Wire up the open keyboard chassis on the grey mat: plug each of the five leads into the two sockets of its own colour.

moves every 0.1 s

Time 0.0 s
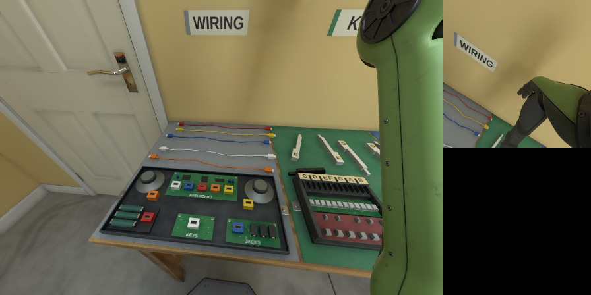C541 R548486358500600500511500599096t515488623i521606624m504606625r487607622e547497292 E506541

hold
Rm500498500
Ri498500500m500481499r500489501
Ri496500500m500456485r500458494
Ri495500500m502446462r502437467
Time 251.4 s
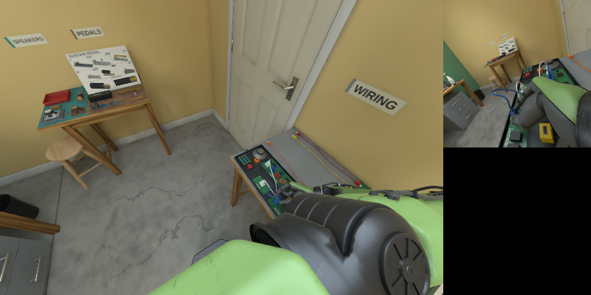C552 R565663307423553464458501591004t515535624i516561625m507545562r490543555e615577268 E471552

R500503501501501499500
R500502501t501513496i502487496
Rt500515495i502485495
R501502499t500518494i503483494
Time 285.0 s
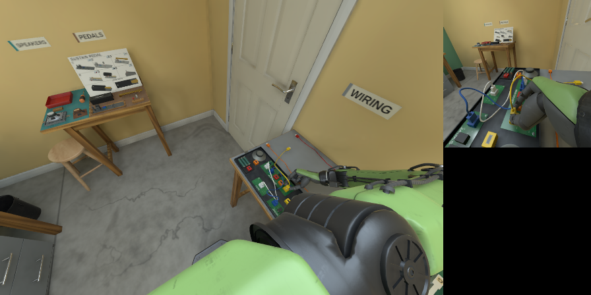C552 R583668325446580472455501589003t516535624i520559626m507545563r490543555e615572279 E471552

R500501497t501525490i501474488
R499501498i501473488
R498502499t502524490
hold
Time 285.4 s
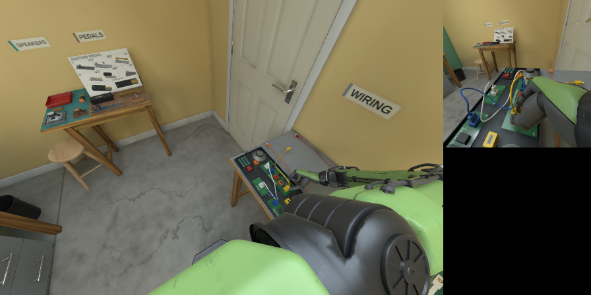C552 R582668325446580472455501589003t515535624i516560626m507545563r490543555e615572279 E471552

R500502500
R501502499
R501502499
hold
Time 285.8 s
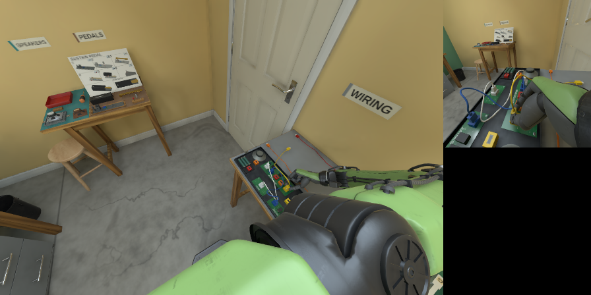C552 R583668325446580472455501589002t516535623i516560626m507545563r490543555e615572279 E471552

hold
R500503498500501499500
R500504497
R501504497
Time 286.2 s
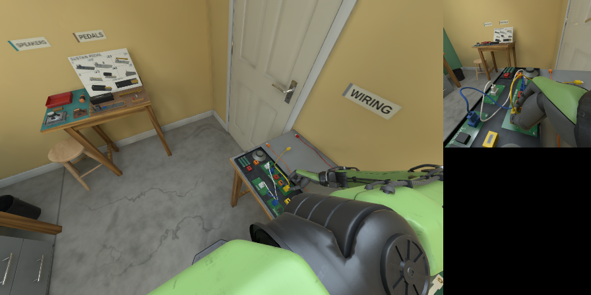C552 R582669325447580472455501589002t516535623i516560626m507545563r490543555e615572278 E471552

R502504497
R502504498500501499500
R502505499
R501505499501501499500
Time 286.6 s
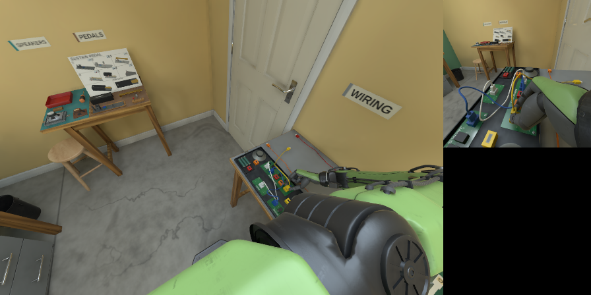C552 R583669325447580473456501590002t517536623i516560626m507545563r490543555e615572278 E471552

R500505498
Rt501523491i505472487
hold
hold
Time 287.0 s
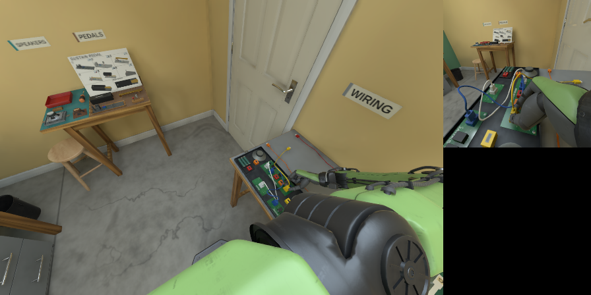C552 R583669325447580474456500590002t517535624i516560626m507545563r490543555e615573278 E471552

hold
R500502497
R500502496
R499502496
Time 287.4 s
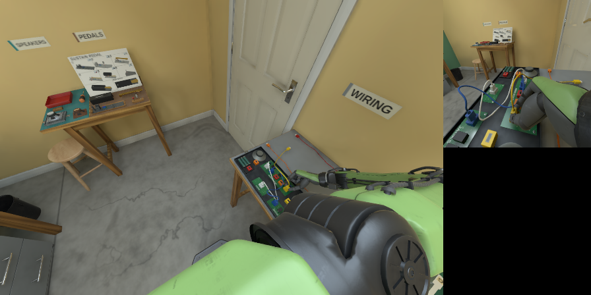C552 R583670325447581474456500590002t516535624i516560626m507545563r490543555e615573277 E471552

R499503496
R500504495
R501504495500501499500
R502504496
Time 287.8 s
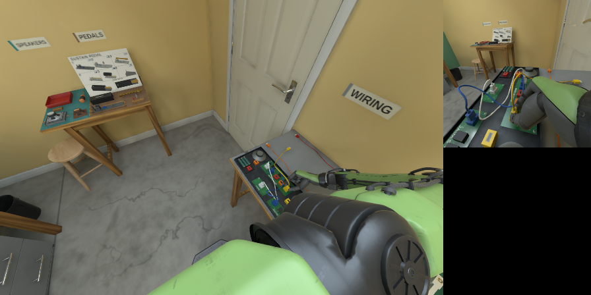C552 R583670324447581475457500590002t516536623i516560626m507545563r490543555e615573277 E471552

R502505497500501498500
R501505497
R500505497
R501505497
hold
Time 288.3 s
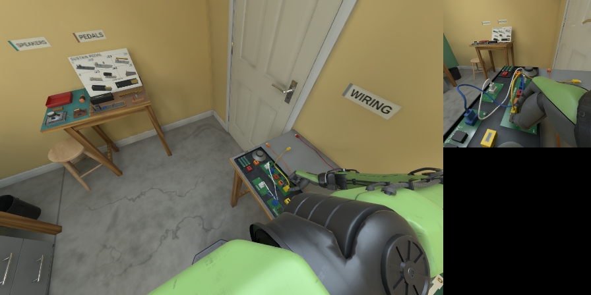C552 R583671325448582475457500590002t517536623i516560626m507545563r490543555e615573277 E471552

hold
R501503497
R500503499
R500502499
R500502500t500518494i503479492
R500502500t500506498i501493498
Rt500500499i500501500
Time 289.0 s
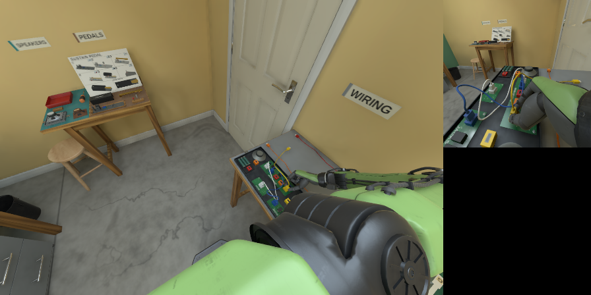C552 R583670325448582475457500590004t517534624i516560626m507545563r490543555e615573277 E471552

Rt500499500i500503500
Rt500498500i500504500
Rt500497500i500504500
Rt499494500i499505500m500499505r500498505
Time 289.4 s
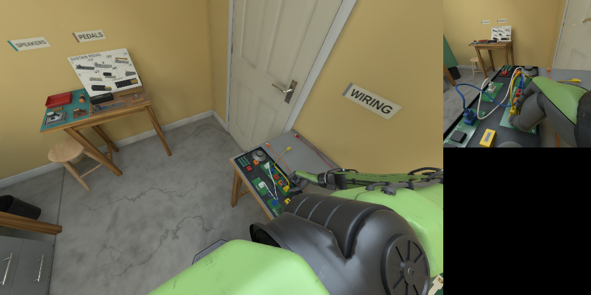C552 R582671325448582475457501590009t517531624i516564626m507545563r490543555e615573277 E471552

Rt498496500i499503499m500499506r500499505
Ri499501499m500500505r500499505
Rm500500502r500499506
R500499500i500499500m500500502
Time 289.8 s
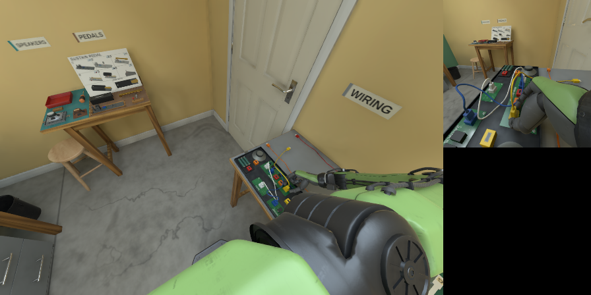C552 R582671325448582475457501590013t515527624i515567625m507544568r490541562e615573277 E471552

R503493502499498502500
R506487504498497504500m499500502r500500502
R509482505497496505500m499500502r500500501
R510481505496496505500m500500502
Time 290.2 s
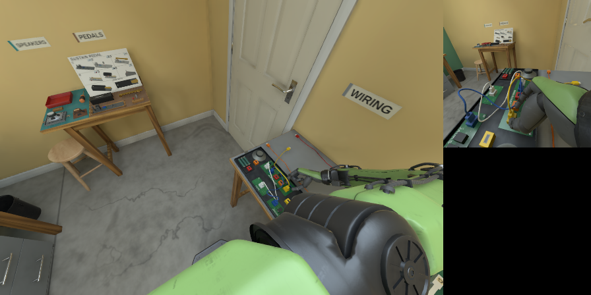C552 R585666326445579471454501589013t515527624i515566625m506544571r490540566e614571280 E471552

R506486503497497503500m500500502
Rm500500502
R500499499m500500502
Rm500500502
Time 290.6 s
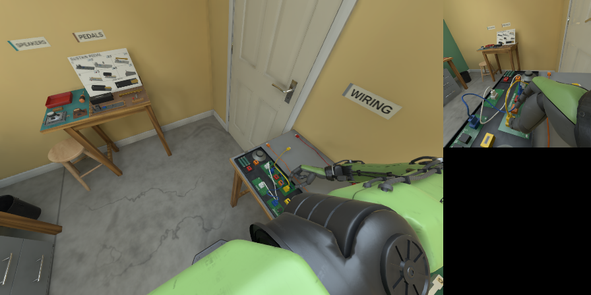C552 R587663327444576467451502587013t515527624i515566625m506544573r490540566e614570282 E471552

R500500502501499499500t500499500i500501500
R501497514505496495500
R503495529509493490500
R505494541513492485500
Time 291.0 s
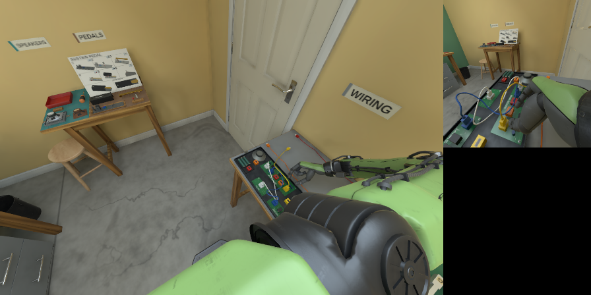C552 R588662333452582470447500585014t515526624i515567625m506544574r490540566e613568286 E471552

R505495546516491482500
R505496547519491480500
R505498545520492480500
R506499543521494479500
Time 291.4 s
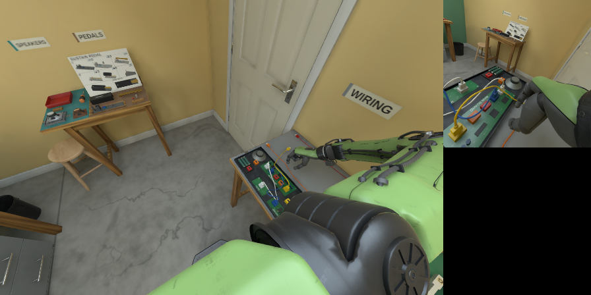C552 R591661353480597489436495577014t515526624i515567625m506544574r490540566e611562294 E471552

R506500540522496479500
R505501537523498480500
R504502532523501481500
R504503528522504481500
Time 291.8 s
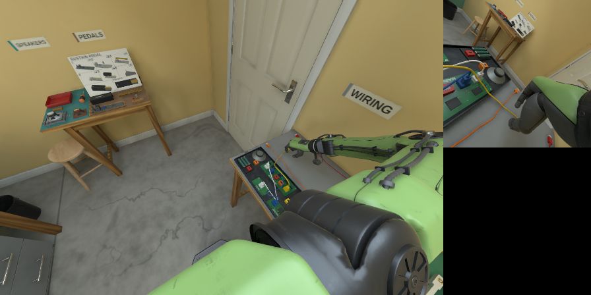C552 R595661370509597521431491572014t515526624i515567625m506544574r490540566e611564293 E471552

R504504525520506481500
R504506521517509483500
R504508519514510485500
R502509515510510486500
